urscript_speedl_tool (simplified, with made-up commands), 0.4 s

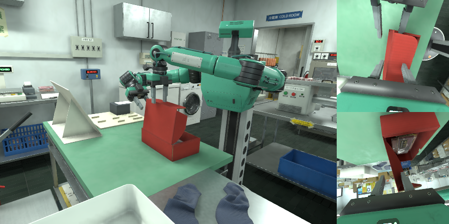R -101 233 959, 54 55 -64, 76 0 65, 46. L -35 189 910, 1 100 1, 79 -2 61, 52. Base. Camera 427, 1 26 97, 100 -4 0

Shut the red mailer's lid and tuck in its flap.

right: speedl(in_tool([0.103, -0.059, -0.022, -0.09, 0.22, -0.04]), a=5)
right: rq_move(241)
left: speedl(in_tool([0.000, 0.069, 0.056, 0.09, 0.01, 0.01]), a=5)
left: rq_move(135)
set_base([0.000, 0.000, 0.000])
